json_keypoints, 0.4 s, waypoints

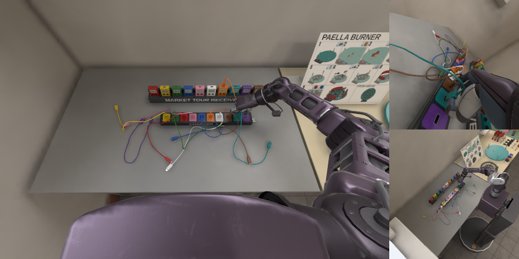R 489 -193 846, 6 12 -99, 1 99 12, 6, tips 14 26 91, 16 51 92, 6 37 53, -9 36 47, -19 35 43. Base. Head 0 63. Camera 114 -3 1432, 45 0 -89, 0 -100 0
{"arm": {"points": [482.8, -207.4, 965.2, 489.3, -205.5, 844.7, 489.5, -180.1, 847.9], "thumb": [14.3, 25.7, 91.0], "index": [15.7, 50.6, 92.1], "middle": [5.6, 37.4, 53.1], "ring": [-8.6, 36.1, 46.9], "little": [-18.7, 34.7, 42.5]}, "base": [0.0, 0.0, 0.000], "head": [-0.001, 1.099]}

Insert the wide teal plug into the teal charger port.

{"arm": {"points": [484.4, -207.7, 962.5, 490.7, -203.7, 842.3, 490.4, -183.9, 844.6], "thumb": [17.3, 46.5, 78.8], "index": [19.0, 31.7, 78.8], "middle": [5.7, 37.4, 54.5], "ring": [-8.7, 36.2, 46.8], "little": [-17.9, 34.1, 43.3]}, "base": [0.3, -0.7, -0.001], "head": [0.002, 1.098]}
